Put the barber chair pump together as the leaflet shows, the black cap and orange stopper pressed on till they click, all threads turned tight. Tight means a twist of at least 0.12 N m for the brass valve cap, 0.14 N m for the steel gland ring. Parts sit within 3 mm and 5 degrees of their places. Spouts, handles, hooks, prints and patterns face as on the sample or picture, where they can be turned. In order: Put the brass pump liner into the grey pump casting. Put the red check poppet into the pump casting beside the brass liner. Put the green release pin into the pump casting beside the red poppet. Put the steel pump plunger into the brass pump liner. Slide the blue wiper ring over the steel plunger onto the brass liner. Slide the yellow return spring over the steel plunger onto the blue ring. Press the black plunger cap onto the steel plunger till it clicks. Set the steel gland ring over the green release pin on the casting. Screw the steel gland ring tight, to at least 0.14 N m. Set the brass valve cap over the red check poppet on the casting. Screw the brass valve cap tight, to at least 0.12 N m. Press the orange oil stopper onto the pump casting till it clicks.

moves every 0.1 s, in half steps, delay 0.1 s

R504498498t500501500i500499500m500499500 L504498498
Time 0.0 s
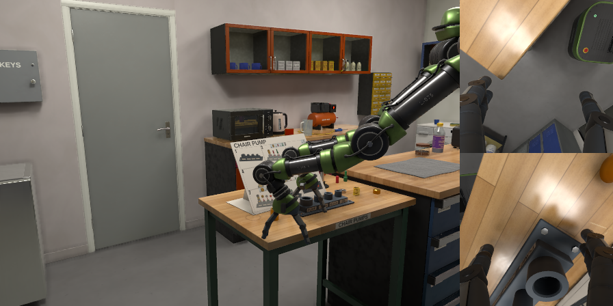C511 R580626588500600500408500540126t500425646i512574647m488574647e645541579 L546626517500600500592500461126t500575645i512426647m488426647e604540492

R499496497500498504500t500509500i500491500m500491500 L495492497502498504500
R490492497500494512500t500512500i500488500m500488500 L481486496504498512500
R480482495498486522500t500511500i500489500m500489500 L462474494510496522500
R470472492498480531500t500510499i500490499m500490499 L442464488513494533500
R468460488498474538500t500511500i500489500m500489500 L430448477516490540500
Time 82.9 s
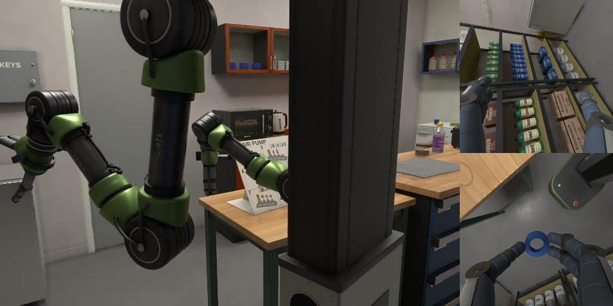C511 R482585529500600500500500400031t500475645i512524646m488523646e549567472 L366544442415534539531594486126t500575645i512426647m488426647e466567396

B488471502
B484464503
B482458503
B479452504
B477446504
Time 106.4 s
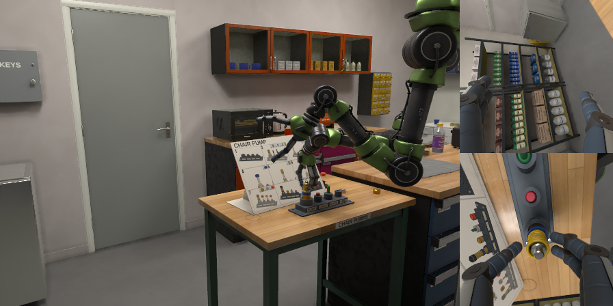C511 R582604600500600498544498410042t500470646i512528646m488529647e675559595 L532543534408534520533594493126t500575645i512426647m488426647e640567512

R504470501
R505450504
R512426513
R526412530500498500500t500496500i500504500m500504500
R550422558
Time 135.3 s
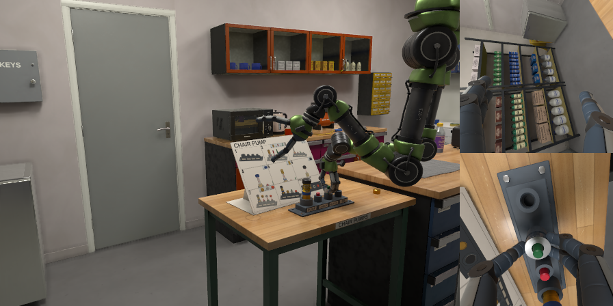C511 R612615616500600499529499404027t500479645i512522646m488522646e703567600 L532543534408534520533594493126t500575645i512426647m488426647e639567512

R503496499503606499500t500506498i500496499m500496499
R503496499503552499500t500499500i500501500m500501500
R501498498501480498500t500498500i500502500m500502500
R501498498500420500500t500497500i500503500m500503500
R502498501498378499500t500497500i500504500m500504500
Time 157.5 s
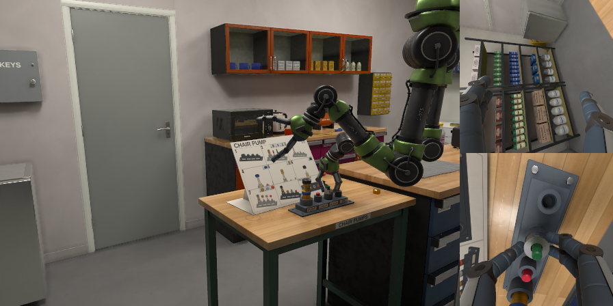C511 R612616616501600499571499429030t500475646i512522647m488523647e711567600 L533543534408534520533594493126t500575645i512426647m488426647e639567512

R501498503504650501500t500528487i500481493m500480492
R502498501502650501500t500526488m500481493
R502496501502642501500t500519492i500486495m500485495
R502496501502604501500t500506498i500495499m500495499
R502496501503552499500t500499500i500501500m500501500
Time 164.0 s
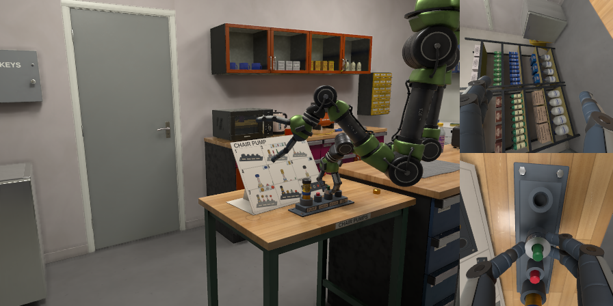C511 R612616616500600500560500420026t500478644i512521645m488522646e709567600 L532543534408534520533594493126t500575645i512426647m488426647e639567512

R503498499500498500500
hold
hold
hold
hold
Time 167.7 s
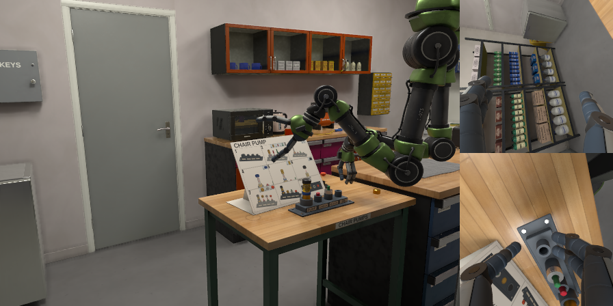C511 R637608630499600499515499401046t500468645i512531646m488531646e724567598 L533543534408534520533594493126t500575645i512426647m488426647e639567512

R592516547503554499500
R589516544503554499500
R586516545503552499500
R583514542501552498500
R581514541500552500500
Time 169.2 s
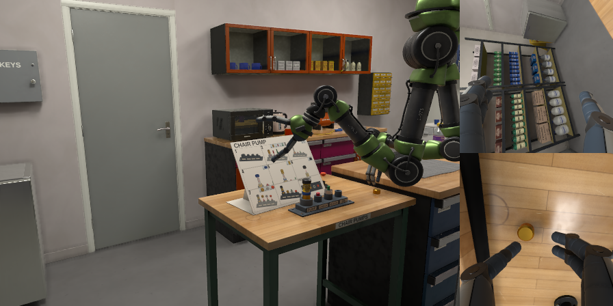C511 R683617654499600499422499438046t500468645i512531646m488531646e732564583 L532543534408534520533594493126t500575645i512426647m488426647e639567512

hold
hold
R504500499500502500500
hold
hold
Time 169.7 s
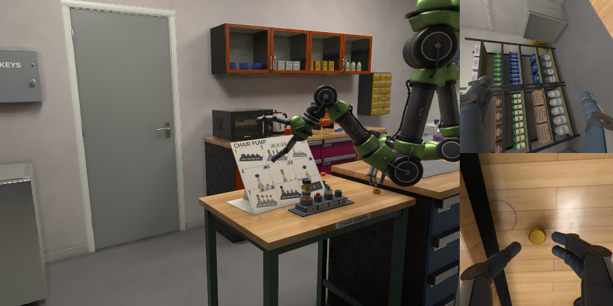C511 R687620656500600500415500447046t500468645i512531646m488531646e730564583 L533543534408534520533594493126t500575645i512426647m488426647e639567512

R500512500
R502526501
R502544501
R503554499
R503552499
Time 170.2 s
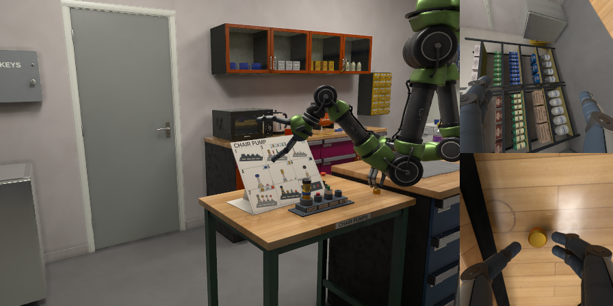C511 R687624656500600500415500447046t500468645i512531646m488531646e730565583 L532543534408534520533594493126t500575645i512426647m488426647e639567512

R501544498t500504500i500497500m500496500
R501528498t500512500i500489500m500488500
R501514498500502500500t500512500i500489500
Rt500512500i500489500m500488500
Rt500501500i500497501m500499500
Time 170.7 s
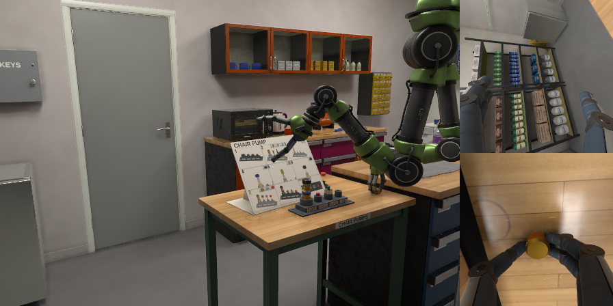C511 R687631656500600500415500447028t500477646i512522646m488522647e730565583 L532543534408534520533594493126t500575645i512426647m488426647e639567512

R503502499t500509496i500496498m500494497
Rt500518492i500489496m500487495
Rt500524489i500484493m500482493
Rt500522490
R503498499i500483494m500481494
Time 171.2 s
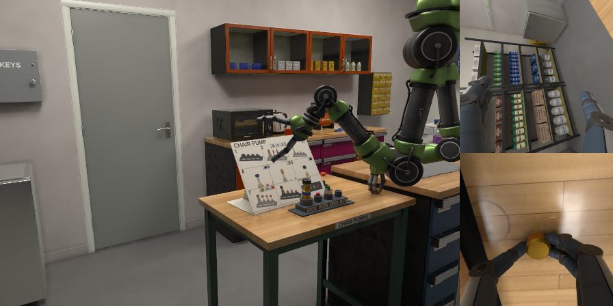C511 R687631656500600500415500447025t500480644i512521646m488522646e729565584 L533543534408534520533594493126t500575645i512426647m488426647e639567512

R503494499t500521491m500481493
R503488499
R501470498500496500500
R497452497500488500500
R488432492500474500500
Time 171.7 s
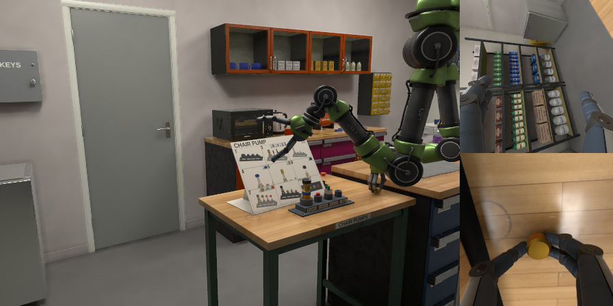C511 R687629656500600500415500447024t500480644i512521646m488522646e730565583 L532543534408534520533594493126t500575645i512426647m488426647e639567512

R477420486500462500500
R467422480500454500500
R458430475500450500500
R452444473500450500500
R448454472500448500500
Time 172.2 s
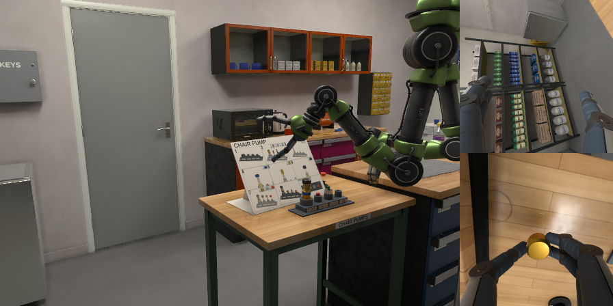C511 R681615653500600500432500427024t500480644i512521646m488522646e733564583 L533543534408534520533594493126t500575645i512426647m488426647e639567512

R447464469500448500500
R443470468499448502500
R442476465499448502500
R442480465499448502500
R440484464499448502500
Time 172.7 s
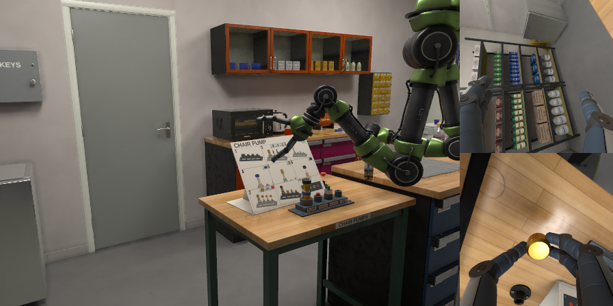C511 R670609647500600500461500408024t500480644i512521646m488522646e736564586 L532543534408534520533594493126t500575645i512426647m488426647e639567512

R440486466500448500500
R438488466500448500500
R436488465500448500500
R435490462499448502500
R435490461499448502500t500520492i500482494m500480493
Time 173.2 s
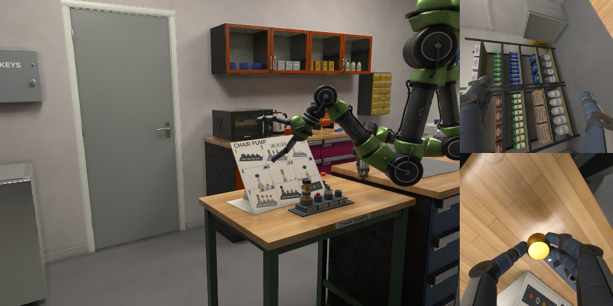C511 R658606641501600500494500400024t500480644i512521646m488522646e736565591 L532543534408534520533594493126t500575645i512426647m488426647e639567512

R433490460499448502500
R431490461499448502500
R429490461499448502500
R427490460499450502500
R426490457499448502500
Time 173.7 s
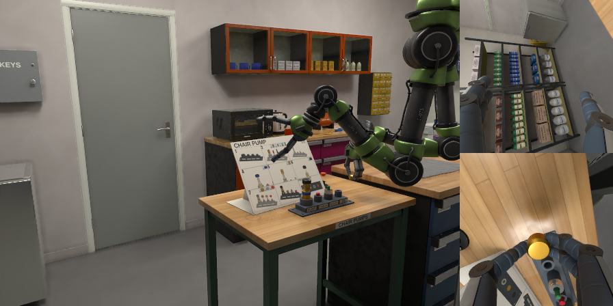C511 R644605633500600500529500404024t500480644i512521646m488522646e732566595 L533543534408534520533594493126t500575645i512426647m488426647e639567512

R426490457500448500500
R422490456500448500500
R420488455500448500500
R418488455499448502500
R417488452499448502500
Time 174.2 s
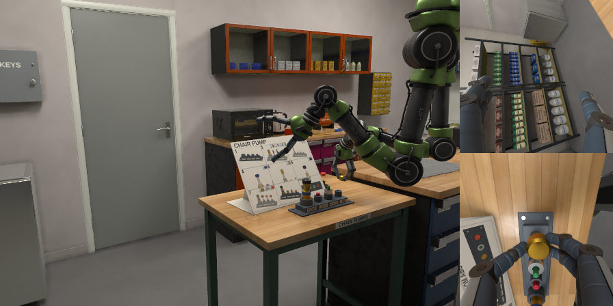C511 R629603625501600500559500420024t500480644i512521646m488522646e724567598 L533543534408534520533594493126t500575645i512426647m488426647e639567512

R415490451499448502500
R413492451499448502500
R410496450499448502500
R410502450499450502500
R410512450499450502500
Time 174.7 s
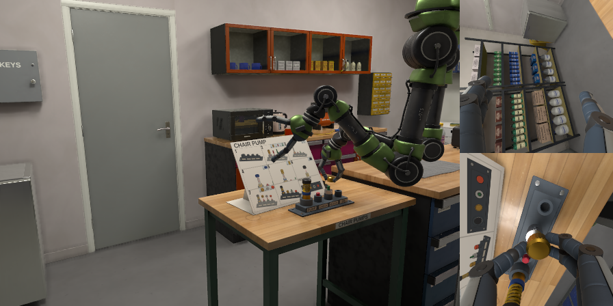C511 R612602616500600500583500445024t500480644i512521646m488522646e712567600 L532543534408534520533594493126t500575645i512426647m488426647e639567512

R415524453500452500500
R433536462500458500500
R454540473499468502500
R477532486499480502500
hold
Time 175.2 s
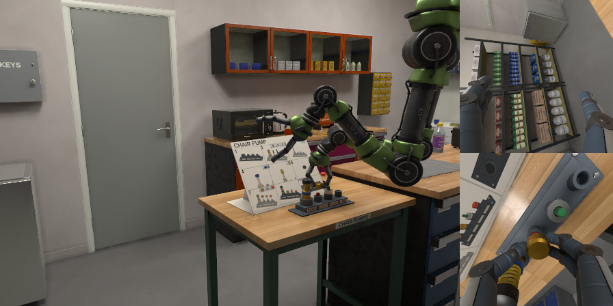C511 R598608608501600500595500470024t500480644i512521646m488522646e700566600 L532543534408534520534594493126t500575645i512426647m488426647e639567512

hold
hold
hold
hold
R502502501498500499500
R502506501497500497500
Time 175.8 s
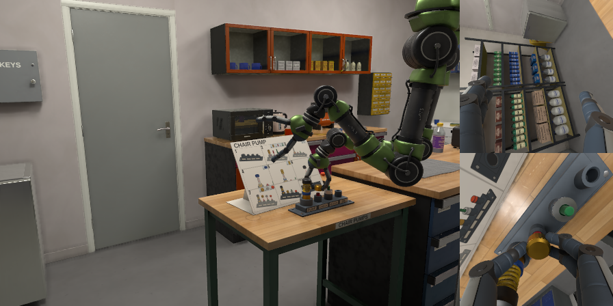C511 R597610608500600500596500473024t500480644i512521646m488522646e700566600 L532543534408534520533594493126t500575645i512426647m488426647e639567512

R501508503t500519493i500481493
R501510503496500494500
R501512503
R502512501
R502512501
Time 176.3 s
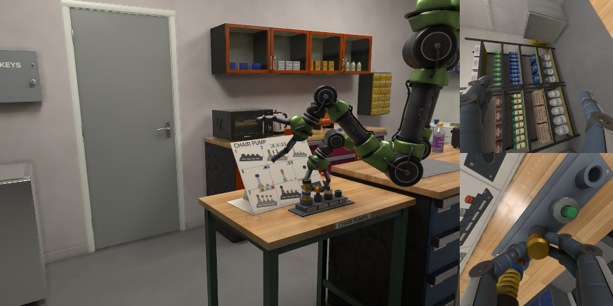C511 R597612608503600498596497473025t500480645i512521646m488521646e698566600 L532543534408534520533594493126t500575645i512426647m488426647e639567512

R500510500
R502510501
R503510499
R503508499
hold
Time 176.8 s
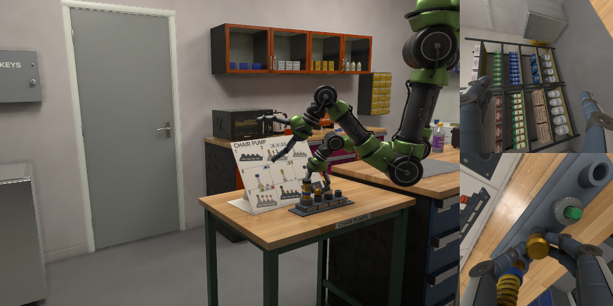C511 R597614608503600498596496473024t500480645i512521646m488522646e698566601 L532543534408534520533594493126t500575645i512426647m488426647e639567512

hold
hold
R503500499501502503500t500521491i500481492m500479491
R503498499504512506500t500523491i500480492m500477491
R504498499505550504500
R504500499503592503500t500523490i500479491
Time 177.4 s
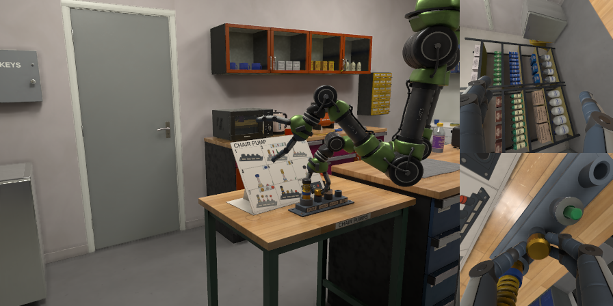C511 R597614608502600498596498472024t500480644i512521646m488522646e699566600 L532543534408534520533594493126t500575645i512426647m488426647e639567512

R503500499502628501500
R503500499502646501500i500480492
R503498499502654501500
R502498501502658501500
R502498501503658499500
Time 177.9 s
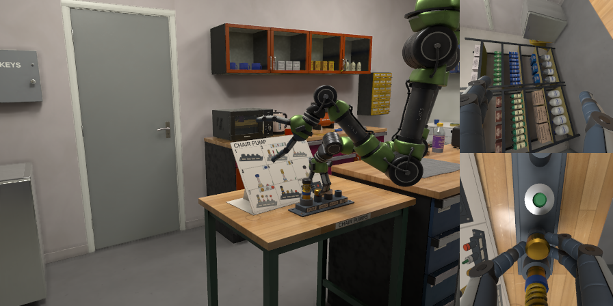C511 R598614608501600499551498414024t500480645i512520646m488521646e692565598 L533543534408534520533594493126t500575645i512426647m488426647e639567512

R500498500503650499500t500518493i500485495m500483494
R500498500503610499500t500506498i500495498m500494498
R500498500503556499500t500499500i500501500m500501500
R500500500501480498500t500498500i500502500m500502500
R500500500500418500500t500497500i500503500m500503500
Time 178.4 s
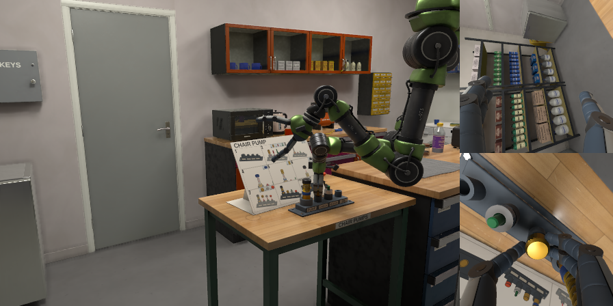C511 R598614608500600500469500405027t500478645i512521646m488522646e679560597 L533543534408534520533594493126t500575645i512426647m488426647e639567512

R500500500500374500500t500497500i500504500m500504500
R502498501500354500500t500495500i500505500m500505500
R504498501502346501500
R504498501501344503500
R502498501501344503500
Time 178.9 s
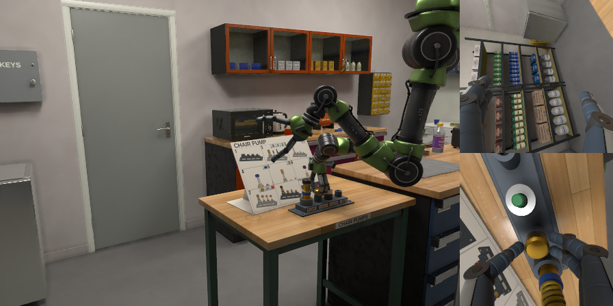C511 R597615608501600499539499408038t500472645i512527646m488527646e690564598 L532543534408534520533594493126t500575645i512426647m488426647e640567512

R499498502501352504500t500504500i500497500m500496500
R499496502501392504500t500508500i500493500m500493500
R499496502501446504500t500507498i500495499m500495499
R501496503501522503500t500502500i500499500m500498500
R504500501500584500500t500503501i500501501m500501501
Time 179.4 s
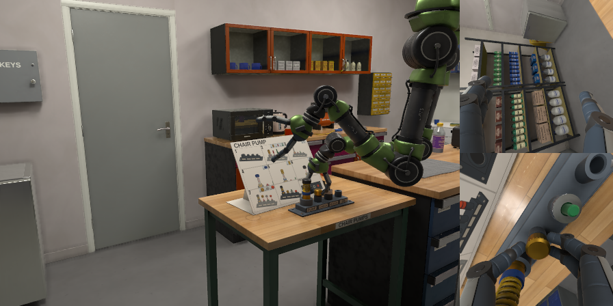C511 R597615608501600500595499468029t500477645i512524646m488523646e700566600 L532543534408534520533594493126t500575645i512426647m488426647e639567512

R504500501500626500500t500508498i500494499m500493498
R502498501502646501500t500519493i500485496m500484495
R502498501502654501500t500528486i500478492m500477491
R502498501502658501500i500481493m500479492
R502496501502658501500t500527487i500479492m500478492
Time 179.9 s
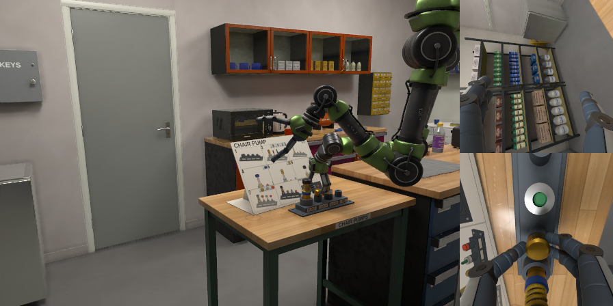C511 R597615608501600499551498414025t500479644i512521646m488521646e692565598 L532543534408534520533594493126t500575645i512426647m488426647e639567512

R503496499504650499500t500520492i500484495m500483495
R503496499504610499500t500507498i500494499m500494499
R500496500503556499500t500499500i500501500m500501500
R500496500501480498500t500498500i500502500m500502500
R500498500501418498500t500497500i500503500m500503500
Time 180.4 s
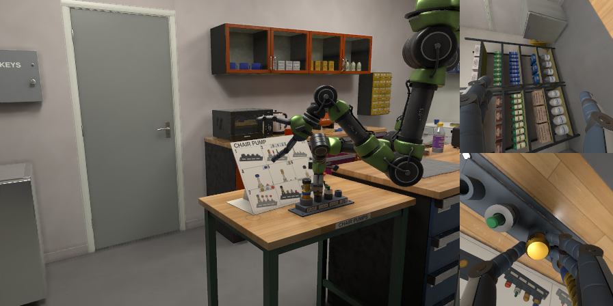C511 R598615608499600500469500405027t500478645i512522646m488522646e679560597 L533543534408534520533594493126t500575645i512426647m488426647e640567512

R502498501500374500500t500497500i500503500m500504500
R502498501500354500500i500503500
R504498501502346501500i500502500
R502498501501344503500t500498500m500502500
R502498501501344503500i500501500
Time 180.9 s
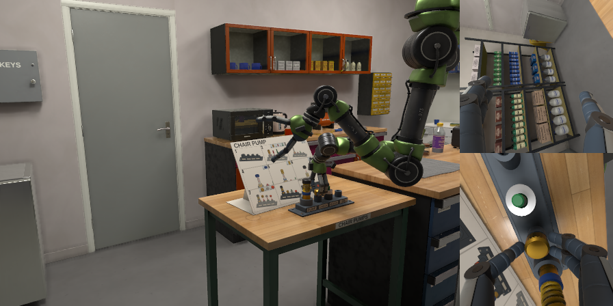C511 R597615608501600499539498408035t500474645i512526646m488526646e690564598 L532543534408534520533594493126t500575645i512426647m488426647e640567512

R499498502501352504500t500503501i500497501m500496501
R499496502501392504500i500496500m500496500
R499496502501446504500m500495500
R501498503501522503500t500505500i500495500m500494500
R504500501500584500500t500501500i500499500m500499500
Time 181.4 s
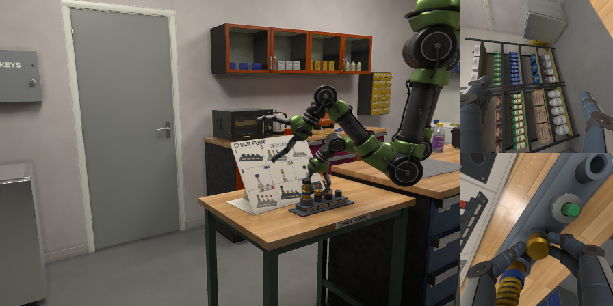C511 R597615608501600500595499468031t500476646i512524647m488524647e700566600 L532543534408534520533594493126t500575645i512426647m488426647e639567512

R504500501500628500500t500509497i500493498m500493498
R502498501502648501500t500519492i500486495m500485495
R501498503502654501500t500528486i500480492m500479491
R502496501504656501500t500527487m500480492
R502496501504658501500t500527487i500479492m500478491
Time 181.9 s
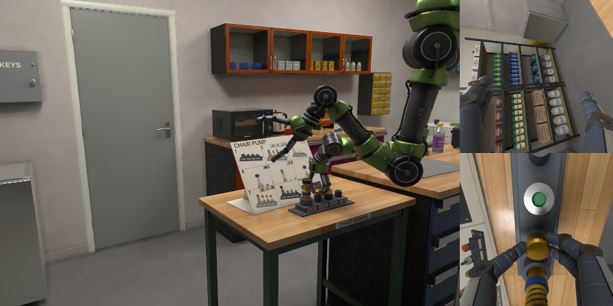C511 R597615608501600499551498414025t500479644i512521646m488521646e692565598 L532543534408534520533594493126t500575645i512426647m488426647e639567512

R502496501504650499500t500521491i500484494m500483494
R502496501503610499500t500507498i500494499m500494499
R500496500503556499500t500499500i500501500m500501500
R500496500501480498500t500498500i500502500m500502500
R500498500500416500500t500497500i500503500m500503500
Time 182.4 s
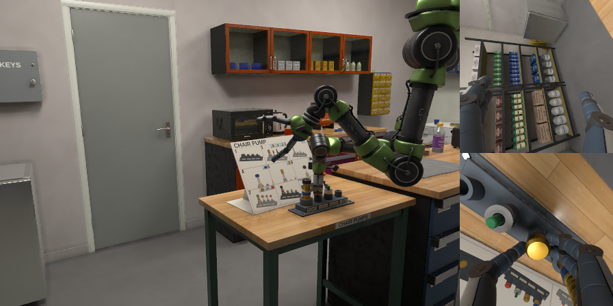C511 R598615608500600500468500405027t500478645i512522646m488521646e679560597 L533543534408534520533594493126t500575645i512426647m488426647e640567512

R502498501500372500500t500497500i500504500m500504500
R504498501500352500500
R504498501502346501500t500498500i500502500m500503500
R502498501501344503500t500498500i500501500m500502500
R502498501501344503500t500498500i500501500
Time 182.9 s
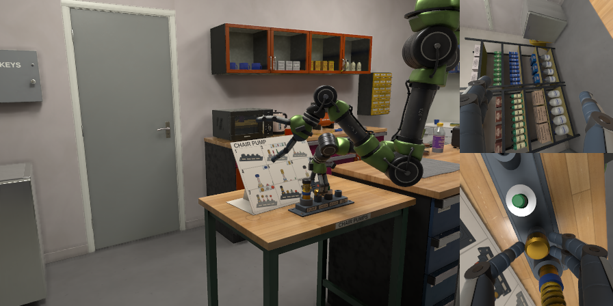C511 R597615608501600499539498408035t500474645i512526646m488526646e690564598 L532543534408534520533594493126t500575645i512426647m488426647e640567512

R499496502501352504500t500498500m500501500
R499496502501392504500i500501500m500501500
R499496502501436504500
hold
hold
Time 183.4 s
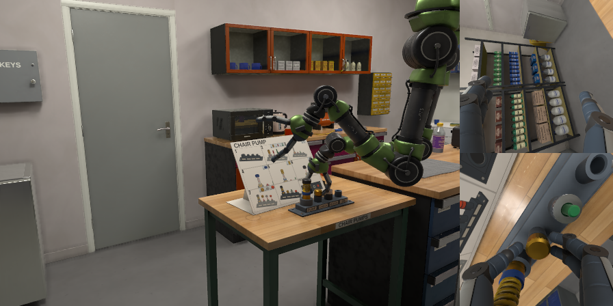C511 R597615608501600500595499469039t500472645i512527646m488527647e700566600 L532543534408534520533594493126t500575645i512426647m488426647e639567512

R502500501
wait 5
R504498499
hold
hold
hold
R504498501500502500500t500503500i500496500m500496500
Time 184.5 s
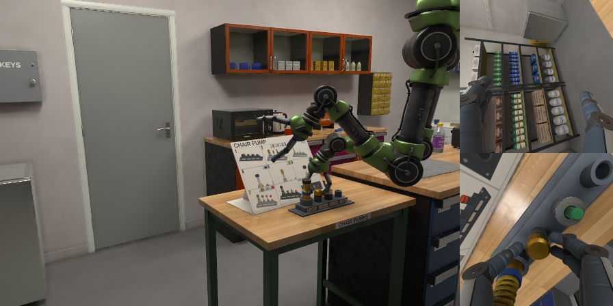C511 R597615608500600500596500473039t500472645i512527646m488528647e700566600 L532543534408534520533594493126t500575645i512426647m488426647e639567512

R504498501500510500500t500507500i500494500m500493500
R504498501500550500500t500506499i500495499m500494499
R504500499500592500500t500501500i500498500m500498500
R502498501500630500500i500496501
R502498501502646501500t500498501i500497501m500501500
R499496502504654501500i500496500
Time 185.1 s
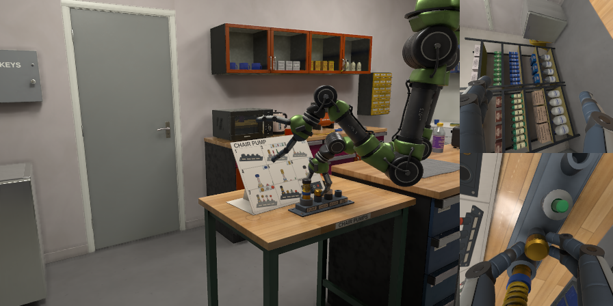C511 R598615608501600499580498441030t500475645i512522646m488523646e698566599 L533543534408534520533594493126t500575645i512426647m488426647e639567512

R499496502504656501500t500508498i500495498m500493498
R500496500504658501500t500519493i500486495m500484495
R502496501502650501500t500523490i500483493m500481494
R501496503502610501500t500515494i500489495m500488496
R499496502502556501500t500502499i500500499m500499499
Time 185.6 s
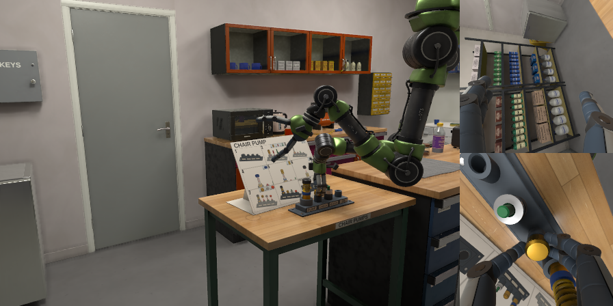C511 R598615608500600499491499400025t500479644i512519646m488521646e683562597 L532543534408534520533594493126t500575645i512426647m488426647e639567512

R499496502500480500500t500493502i500507501m500506501
R499496502500416500500t500492502i500508501m500507501
R500498500500372500500t500492502i500507501
R502500501500352500500t500496500i500504500m500503500
R502498501502346501500t500499500i500501500
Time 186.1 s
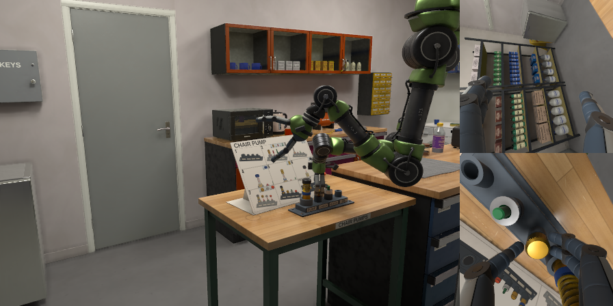C511 R597615608500600499499499400039t500472646i512527647m488527647e684562597 L532543534408534520533594493126t500575645i512426647m488426647e640567512

R502498501502344501500
R502498501501344503500
R502496501501352504500t500504500i500495500m500496500
R499496502501392504500t500508500i500492500m500493500
R499496502501446504500t500508498i500494499m500494499
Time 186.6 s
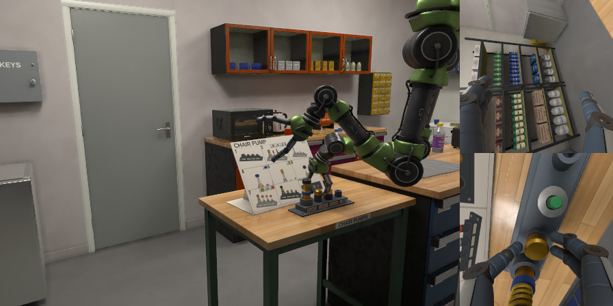C511 R598615608502600499585498447039t500471646i512528647m488528647e698566600 L532543534408534520533594493126t500575645i512426647m488426647e639567512

R501498503501522503500t500503500i500497500m500498500
R504500501500584500500t500502500i500498500m500499500
R504500501500626500500t500513496i500490497m500490497
R502498501502646501500t500524490i500482493m500482494
R502498501502654501500t500529486i500478491m500478492
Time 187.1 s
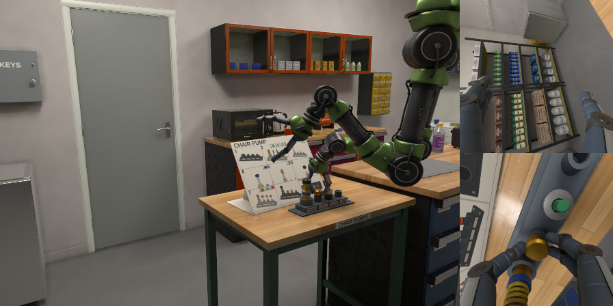C511 R598615608501600499580499441027t500477645i512521646m488522646e698566599 L532543534408534520533594493126t500575645i512426647m488426647e639567512

R502496501504658501500
R502496501504658501500
R502496501504650501500t500521491i500484494m500484494
R502496501503610499500t500507498i500494499m500494499
R499496502503556499500t500499500i500501500m500501500
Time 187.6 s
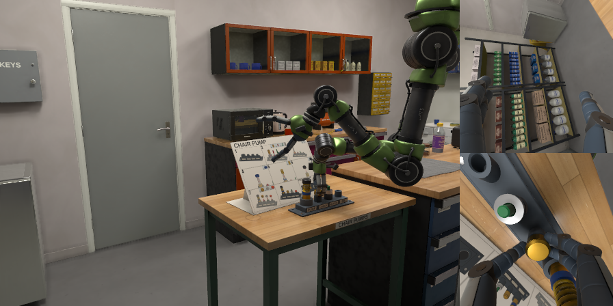C511 R598615608500600499492499400024t500479644i512520646m488521646e683562597 L533543534408534520533594493126t500575645i512426647m488426647e640567512

R499496502501480498500t500498500i500502500m500502500
R499498502500418500500t500497500i500503500m500503500
R502498501500374500500t500496500i500503500m500504500
R504498501500354500500m500503500
R504498501502346501500i500501499
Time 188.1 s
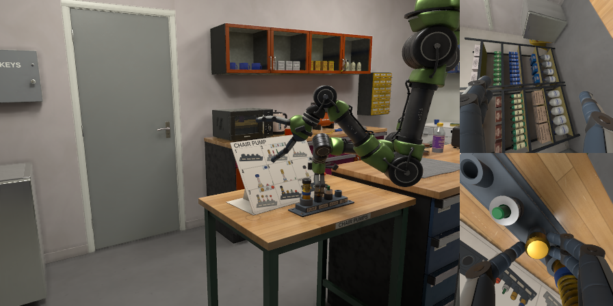C511 R597615608500600499499499400032t500475645i512524646m488524646e684562597 L532543534408534520534594493126t500575645i512426647m488426647e639567512

R502498501501344503500t500499500i500502500m500501500
R502498501501344503500t500498500m500501500
R500496500501352504500t500502501i500497501m500497501
R499496502501392504500t500504501m500496501
R499496502501446504500t500506500i500495500m500496500
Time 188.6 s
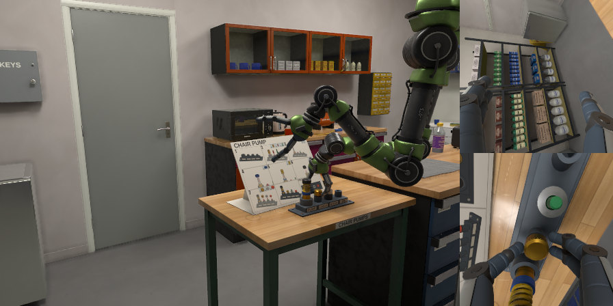C511 R598615608502600499585498447036t500473645i512526646m488526646e698566600 L533543534408534520533594493126t500575645i512426647m488426647e639567512

R501498503501522503500t500505500i500494500m500494500
R504500501500584500500t500505500i500495500m500494500
R502500501500626500500t500510497i500492498m500491498
R502498501502646501500t500521491i500485494m500484494
R501498503504654501500t500526488i500482492m500481492
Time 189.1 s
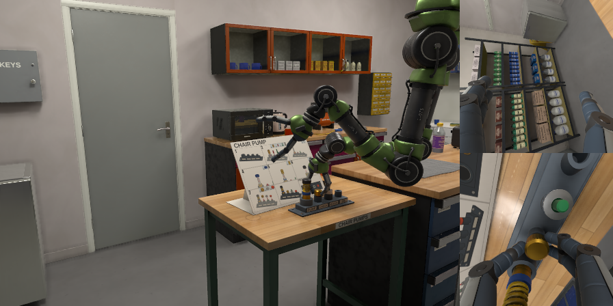C511 R598615608501600499580498441027t500477646i512520647m488521647e698566599 L533543534408534520533594493126t500575645i512426647m488426647e639567512

R501498503504658501500t500522490i500484494m500483493
R502496501504658501500i500485494m500484494
R502496501502650501500t500516494i500488496m500487496
R502496501503610499500t500505499i500495499m500495499
R501496503503556499500t500499500i500501500m500501500
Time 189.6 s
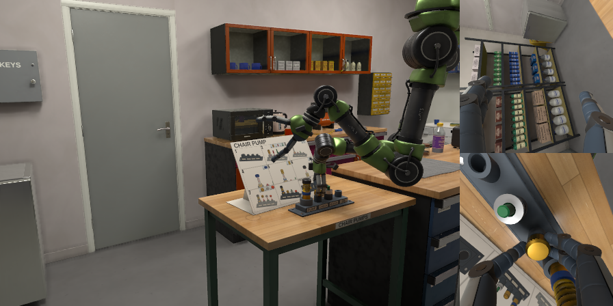C511 R598615608500600499491499400024t500479644i512520646m488521646e683562597 L533543534408534520533594493126t500575645i512426647m488426647e639567512

R499498502503480499500t500498500i500502500m500502500
R499498502500416500500t500497500i500503500m500503500
R502498501500372500500t500496500i500503500m500504500
R504498501500352500500t500494500i500505500m500504500
R504498501502346501500
